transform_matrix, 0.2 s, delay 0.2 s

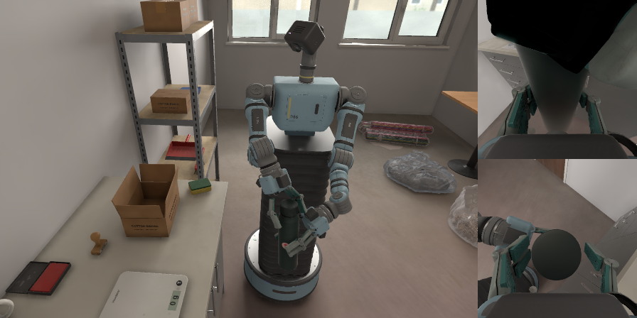R 590 -92 1091, 43 41 -80, 70 -72 1, 95. L 603 -96 993, 47 -80 -37, -88 -45 -14, 61. Camera 1231 -205 1695, -85 -6 -53, -7 100 0
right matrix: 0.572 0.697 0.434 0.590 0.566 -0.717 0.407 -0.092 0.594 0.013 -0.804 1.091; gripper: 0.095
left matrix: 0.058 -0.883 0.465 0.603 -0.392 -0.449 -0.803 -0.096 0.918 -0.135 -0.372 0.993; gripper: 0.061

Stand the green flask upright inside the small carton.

right matrix: 0.461 0.728 0.508 0.592 0.573 -0.681 0.455 -0.100 0.677 0.081 -0.731 1.104
left matrix: 0.064 -0.898 0.436 0.600 -0.309 -0.433 -0.847 -0.114 0.949 -0.081 -0.305 1.024; gripper: 0.041
